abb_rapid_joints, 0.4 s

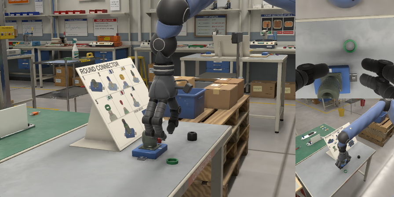R joints 116 14 -111 114 -67 18 96, 634 65 930, 0 0 -100, -4 100 0, 54, tips 0 -39 163, 15 38 165, -15 38 165. Torso joints 596. Camera 80 1022 1246, 53 -83 -19, -84 -54 -2
MoveAbsJ [116.3,14.0,-111.0,113.6,-67.0,17.7,96.0], vmax, fine, tool0;
g_MoveTo 54.5;
Set_thumb [0.0,-39.0,163.5];
Set_index [15.2,38.0,165.0];
Set_middle [-15.2,37.9,165.1];
Set_torso [596.1];

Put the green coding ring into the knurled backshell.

MoveAbsJ [114.7,12.1,-113.3,116.2,-63.3,14.5,78.7], vmax, fine, tool0;
g_MoveTo 54.6;
Set_thumb [0.0,-38.9,163.9];
Set_index [15.2,38.1,165.4];
Set_middle [-15.2,37.8,165.2];
